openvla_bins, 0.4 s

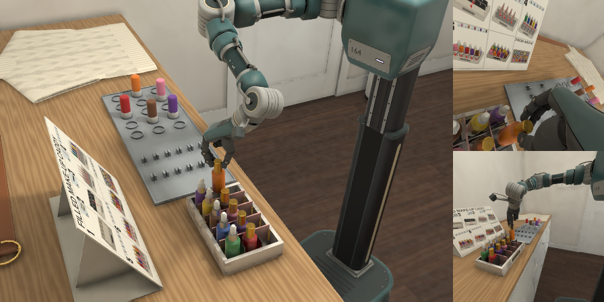R -21 29 1213, -1 80 60, -92 -25 32, 14, tips 15 32 124, 24 62 125, 6 61 125, -10 43 56, -22 42 51. Base. Camera 913, 2 -80 -60

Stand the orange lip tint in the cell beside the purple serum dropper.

129 132 130 126 124 131 0 128 128 128 128 128 128 128 128 128 128 128 128 128 128 128 128 128 128
